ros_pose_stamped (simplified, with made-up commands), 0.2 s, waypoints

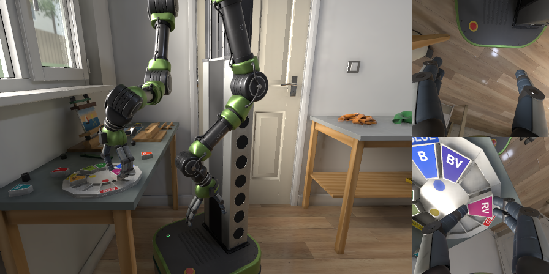R 393 134 794, -1 2 -100, -51 86 2, 42, tips 0 -30 145, 12 29 147, -12 29 146. L 111 219 579, 0 0 -100, -100 5 0, 126, tips 0 75 145, 12 -74 147, -12 -74 147. Base. Camera 477 864 1089, -47 -84 -26, -87 49 -1
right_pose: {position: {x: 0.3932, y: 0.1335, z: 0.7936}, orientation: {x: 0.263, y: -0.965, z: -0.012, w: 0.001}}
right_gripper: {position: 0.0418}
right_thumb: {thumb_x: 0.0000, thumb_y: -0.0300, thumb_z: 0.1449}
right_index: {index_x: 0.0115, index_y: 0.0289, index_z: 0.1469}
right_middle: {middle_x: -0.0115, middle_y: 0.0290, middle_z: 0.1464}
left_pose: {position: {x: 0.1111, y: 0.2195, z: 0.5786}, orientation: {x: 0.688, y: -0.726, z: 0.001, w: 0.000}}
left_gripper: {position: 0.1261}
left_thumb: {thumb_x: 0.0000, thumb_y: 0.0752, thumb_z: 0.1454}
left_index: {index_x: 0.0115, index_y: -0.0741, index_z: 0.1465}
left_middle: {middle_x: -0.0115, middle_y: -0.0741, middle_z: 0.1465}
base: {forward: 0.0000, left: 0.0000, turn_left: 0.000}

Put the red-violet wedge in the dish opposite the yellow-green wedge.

right_pose: {position: {x: 0.3916, y: 0.1344, z: 0.7890}, orientation: {x: 0.262, y: -0.965, z: -0.015, w: -0.002}}
right_gripper: {position: 0.0280}
right_thumb: {thumb_x: 0.0000, thumb_y: -0.0213, thumb_z: 0.1426}
right_index: {index_x: 0.0115, index_y: 0.0212, index_z: 0.1455}
right_middle: {middle_x: -0.0115, middle_y: 0.0231, middle_z: 0.1451}
left_pose: {position: {x: 0.1108, y: 0.2189, z: 0.5789}, orientation: {x: 0.688, y: -0.726, z: 0.001, w: 0.000}}
base: {forward: -0.0002, left: 0.0000, turn_left: 0.000}
